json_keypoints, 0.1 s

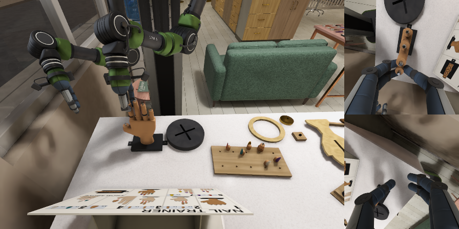R 353 -450 174, 20 7 -98, -92 -33 -21, 25, tips 0 -22 146, 12 21 147, -12 21 147. L 466 -240 221, -10 1 -99, 98 -17 -10, 4, tips 0 11 143, 12 -11 146, -12 -10 146. Camera 920 -194 584, -70 16 -69, 26 97 -3
{"right": {"points": [329.2, -458.4, 291.1, 373.5, -442.8, 178.4, 331.6, -457.7, 169.0], "thumb": [0.0, -21.9, 145.7], "index": [11.5, 20.7, 146.5], "middle": [-11.5, 20.7, 146.5]}, "left": {"points": [477.5, -240.9, 340.0, 477.4, -241.9, 219.4, 453.7, -237.7, 221.8], "thumb": [0.0, 10.7, 143.2], "index": [11.5, -10.7, 145.5], "middle": [-11.5, -10.4, 145.6]}}

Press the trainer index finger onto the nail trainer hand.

{"right": {"points": [329.3, -458.5, 291.1, 373.8, -442.9, 178.4, 331.6, -457.8, 168.9], "thumb": [0.0, -21.7, 145.9], "index": [11.5, 20.6, 146.7], "middle": [-11.5, 20.6, 146.7]}, "left": {"points": [477.7, -240.9, 332.2, 475.6, -241.6, 211.8, 456.0, -238.2, 213.7], "thumb": [0.0, -14.0, 129.3], "index": [11.5, 12.1, 133.7], "middle": [-11.5, 12.2, 134.4]}}
